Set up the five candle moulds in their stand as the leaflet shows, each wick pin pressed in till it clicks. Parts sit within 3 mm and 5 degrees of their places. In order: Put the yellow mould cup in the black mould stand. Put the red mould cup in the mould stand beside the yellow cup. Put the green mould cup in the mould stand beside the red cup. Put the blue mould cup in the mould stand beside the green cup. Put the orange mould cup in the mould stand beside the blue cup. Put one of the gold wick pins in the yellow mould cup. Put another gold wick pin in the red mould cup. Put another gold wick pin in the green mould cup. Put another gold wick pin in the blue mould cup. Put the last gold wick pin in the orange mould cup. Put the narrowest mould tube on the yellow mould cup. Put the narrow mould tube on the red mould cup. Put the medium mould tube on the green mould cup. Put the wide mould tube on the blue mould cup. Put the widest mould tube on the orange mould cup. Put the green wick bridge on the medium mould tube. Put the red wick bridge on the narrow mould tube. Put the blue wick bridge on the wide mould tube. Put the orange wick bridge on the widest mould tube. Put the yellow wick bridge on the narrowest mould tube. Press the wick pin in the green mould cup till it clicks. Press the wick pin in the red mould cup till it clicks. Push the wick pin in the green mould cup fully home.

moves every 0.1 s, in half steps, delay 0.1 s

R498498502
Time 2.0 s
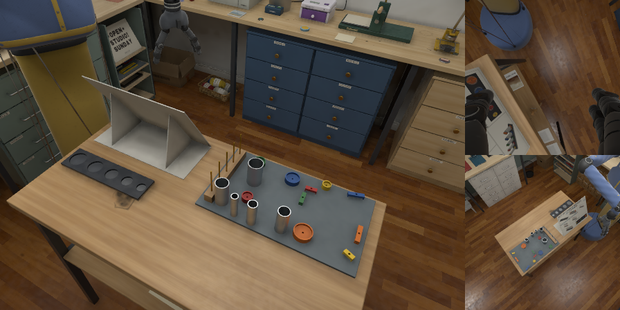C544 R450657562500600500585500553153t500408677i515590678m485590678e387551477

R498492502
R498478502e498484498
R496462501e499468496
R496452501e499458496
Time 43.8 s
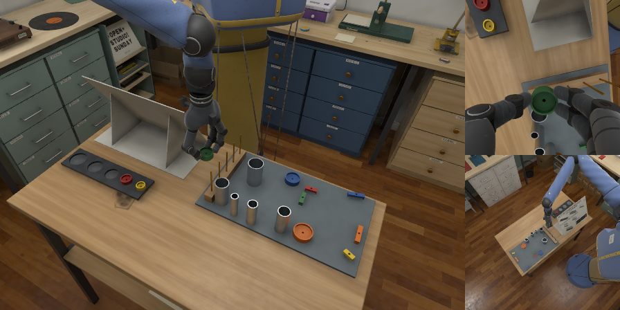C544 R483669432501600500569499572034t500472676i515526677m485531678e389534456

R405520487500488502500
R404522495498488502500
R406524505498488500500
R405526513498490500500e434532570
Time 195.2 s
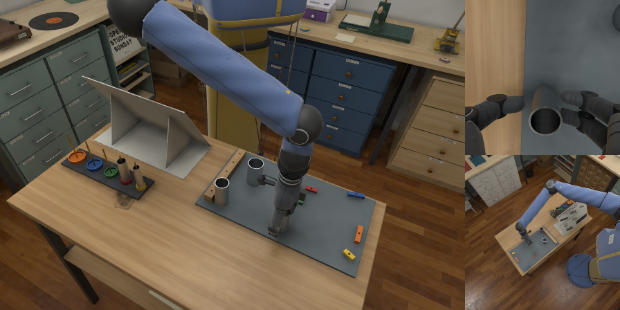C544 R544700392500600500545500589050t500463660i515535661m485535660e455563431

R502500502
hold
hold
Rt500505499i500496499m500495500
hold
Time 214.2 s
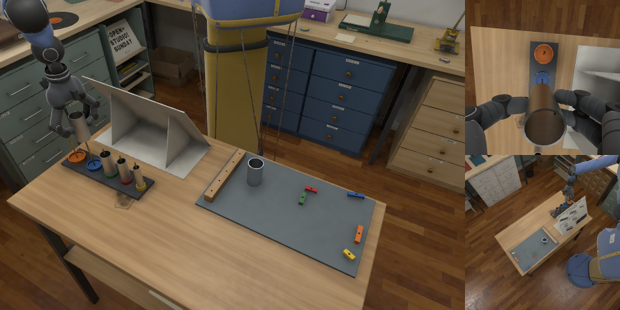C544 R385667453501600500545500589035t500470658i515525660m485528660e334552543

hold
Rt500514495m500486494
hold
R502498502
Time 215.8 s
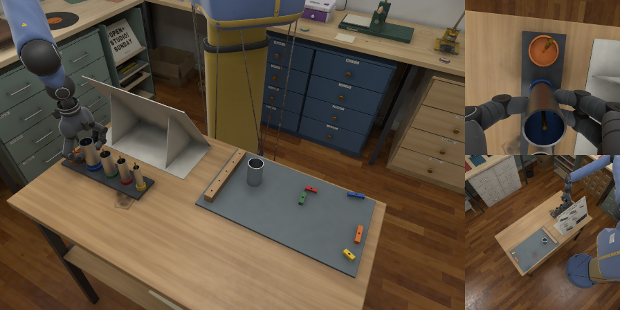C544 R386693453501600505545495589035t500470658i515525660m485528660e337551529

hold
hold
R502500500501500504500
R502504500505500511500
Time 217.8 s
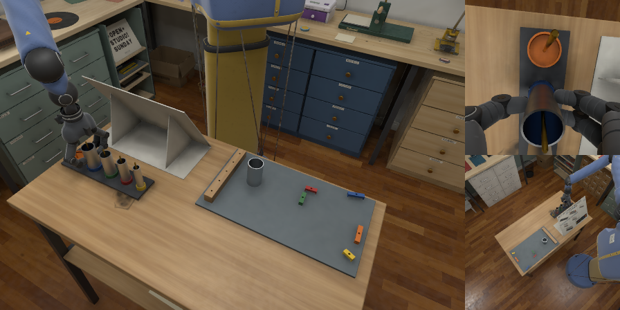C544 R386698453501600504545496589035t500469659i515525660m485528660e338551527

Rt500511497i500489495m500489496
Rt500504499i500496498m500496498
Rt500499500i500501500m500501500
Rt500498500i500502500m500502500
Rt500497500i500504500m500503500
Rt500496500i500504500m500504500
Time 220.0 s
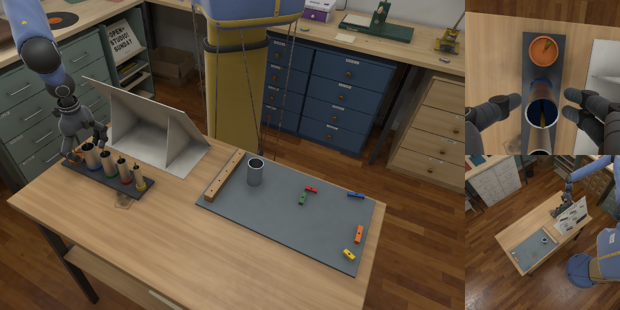C544 R386690453501600503545497589064t500456670i515542671m485542671e337551531

R515422492e496502512
R543432480
R570450463
R585472453
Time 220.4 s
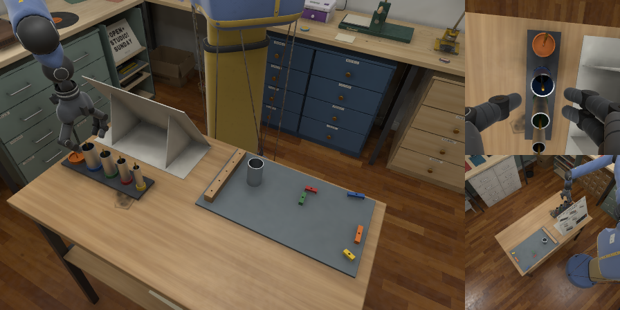C544 R392676449501600503545497589064t500456670i515542671m485542671e336551533

R590486450
R590494450
R589496454e539490408
R589498456498500500500e543488407
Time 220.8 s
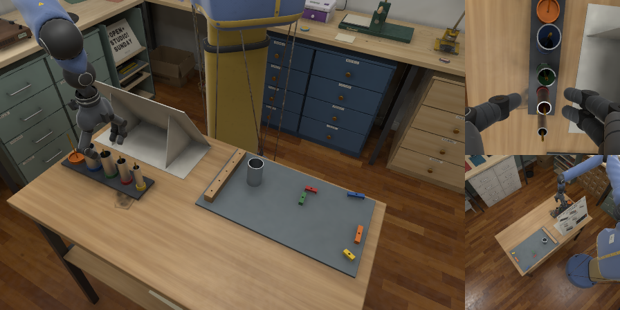C544 R412674437501600504545496589064t500456670i515542671m485542671e343549513

R591496456
R595498459
R594500463
R597500469498500500500
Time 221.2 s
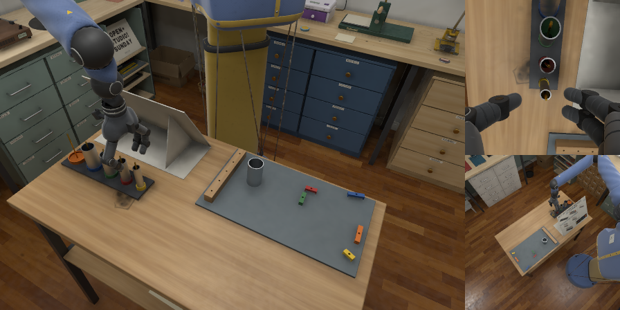C544 R432674427501600503545497589064t500456670i515542671m485542671e354547492

R598498475e557496425
R601500484e560494430
R602500492498500500500e560500432
R601502502e559506438
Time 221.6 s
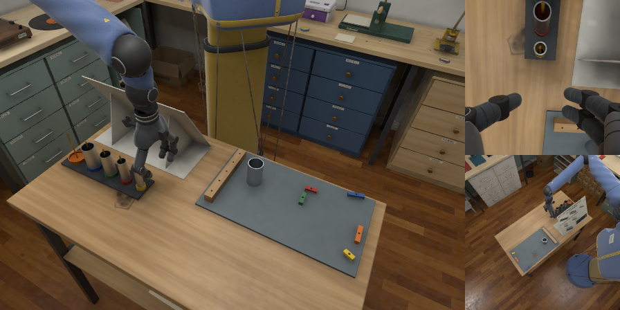C544 R454675422500600502545498589064t500456670i515542671m485542671e368546474

R602500506e563508442
R601502514e562508444
R600502520498500500500e566506447
R601502528e565510451
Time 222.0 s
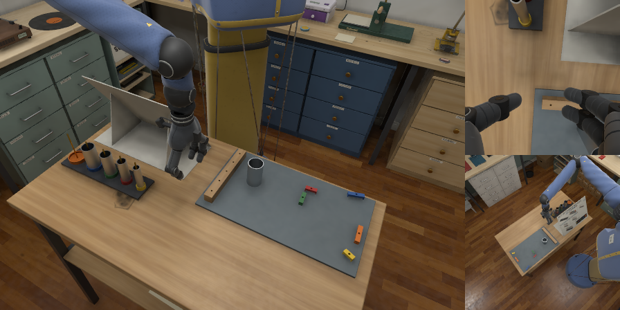C544 R477677423500600502545499589064t500456670i515542671m485542671e383547460

R598502534e565512455
R596504536e567514457
R596502536e571510457
R598502538498500500500
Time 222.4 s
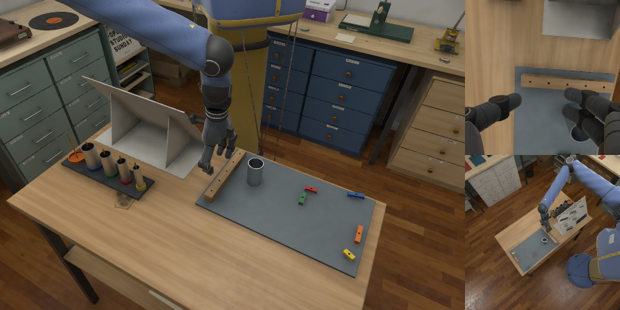C544 R498678430500600501545499589064t500456670i515542671m485542671e399548449

R596502538
R592502533
R584506532e575514470
R561512525e549514481
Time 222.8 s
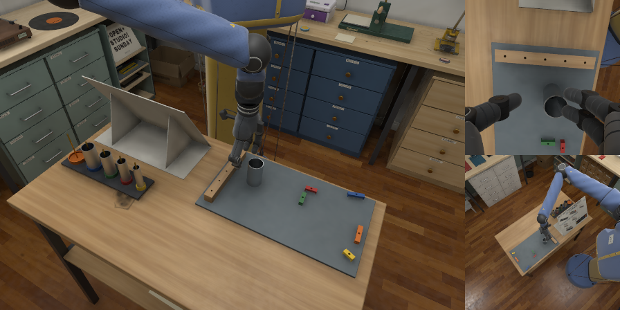C544 R519679437499600500545500589064t500456670i515542671m485542671e418551439

R538516515e530518490
R515512510e506510497
Re494502501
hold
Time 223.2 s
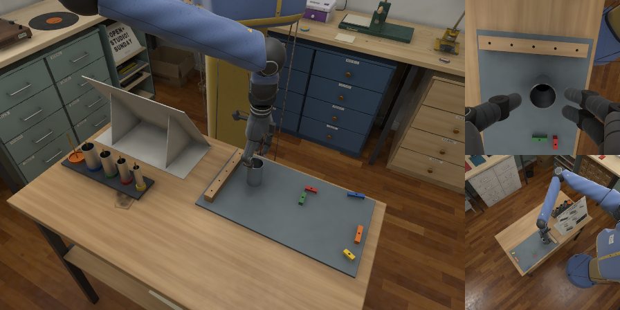C544 R526682440500600500545500589064t500456670i515542671m485542671e427553436

hold
R502516502
R502534500
R502550500
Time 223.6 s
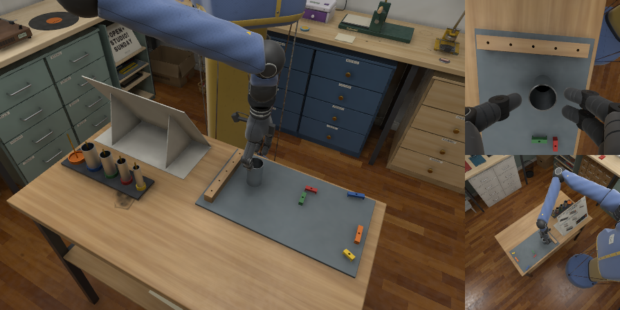C544 R526685440500600501545500589064t500456670i515542671m485542671e428554436

R500556500
R500554502
R502544502e502526502
R503532505e500520502
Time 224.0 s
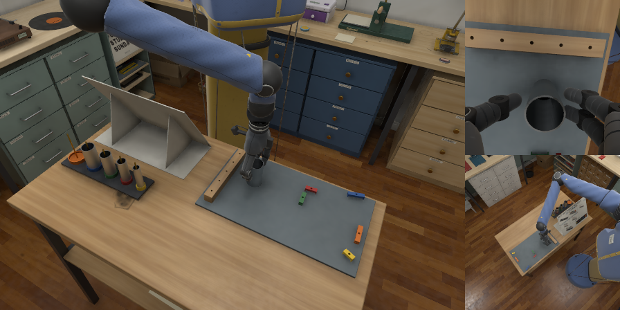C544 R526697440499600501545500589064t500456670i515542671m485542671e429562436

R502520502e500514502
R499510504
hold
R502498502
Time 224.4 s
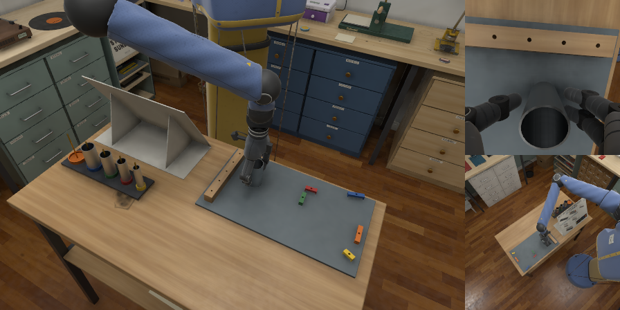C544 R526701440500600500545500589064t500456670i515542671m485542671e430565436

hold
Rt500502498i500496494m500496494
Rt500506492i500495492m500495492
Ri500495493m500495493
Ri500496494m500496494
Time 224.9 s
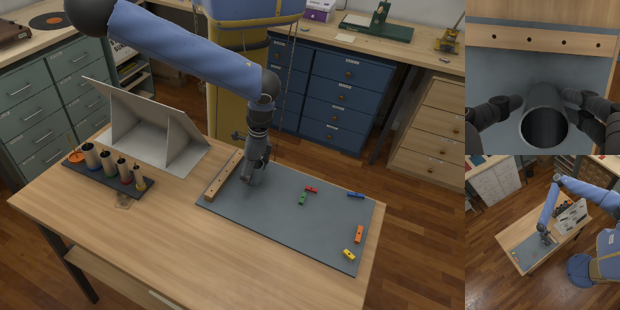C544 R526701440500600500545500589055t500460665i515537665m485537665e430565436

Rt500501498i500496496m500495496
Rt500501498i500496497
Rt500501497i500496499m500496499
Rt500503498i500494500m500498500
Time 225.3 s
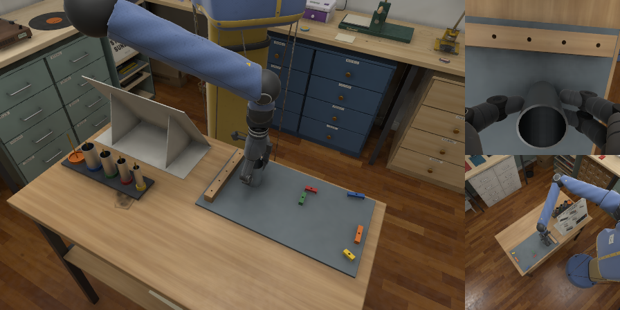C544 R526701440500600500545500589048t500463660i515533660m485533660e430565436

Rt500500502m500500499
Ri500499500m500499500
Rt500506499i500496498m500495498
Rt500513495i500492496m500490497
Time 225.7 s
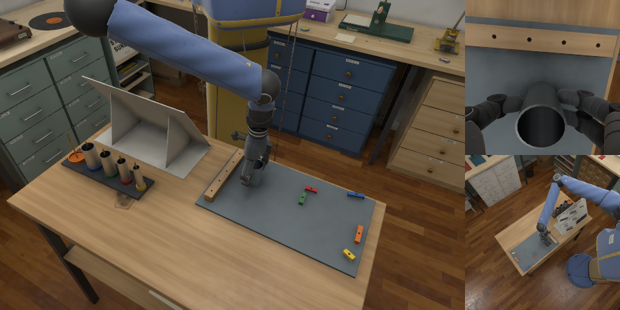C544 R526701440500600500545500589046t500462661i515530661m485532660e430565436

R502494502t500518492i500488494m500487495
R500476502t500516493i500489495
R496456501t500515492i500488495
R476442497t500515493m500487495
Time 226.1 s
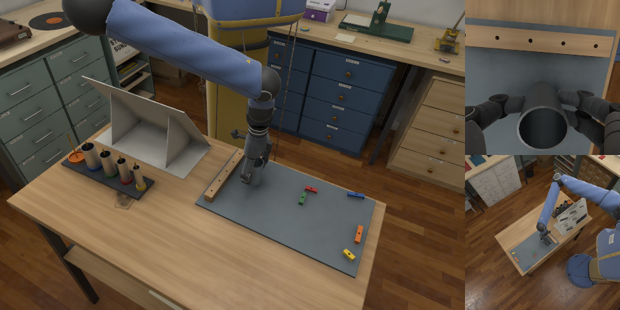C544 R526698439500600500545500589042t500466659i515529660m485531660e430564436

R453434491
R429438486e419458527
R412450482500500500500e410460536
R404458477e405466543
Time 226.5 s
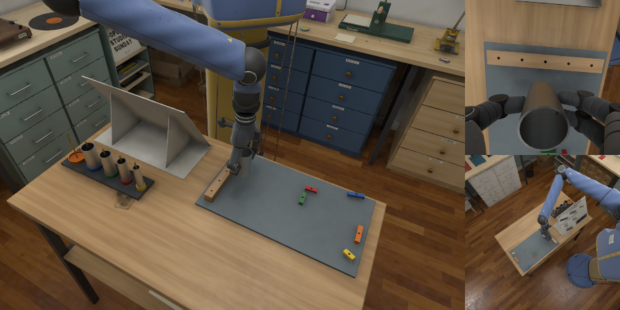C544 R513686437500600500545500589042t500466659i515529660m485531660e417556440

R404464477e407472548
R406468479
R404468479
R402468476
